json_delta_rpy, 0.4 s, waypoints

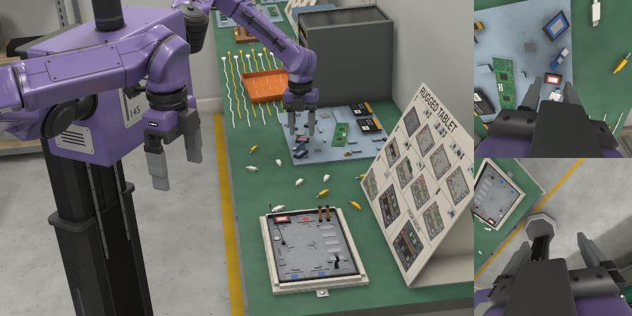R 369 -249 333, 0 0 -100, 0 -100 0, 94. L 246 509 43, 0 0 -100, -97 -25 0, 45. Base. Camera 1003 -1065 882, -47 75 -46, 87 49 -8

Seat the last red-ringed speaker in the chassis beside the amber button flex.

{"right": {"position": {"x": 0.3, "y": 0.0, "z": -0.1}}, "left": {"position": {"x": 0.1, "y": -0.4, "z": -21.0}, "rotation": {"roll": 0.0, "pitch": -0.1, "yaw": 0.0}}}
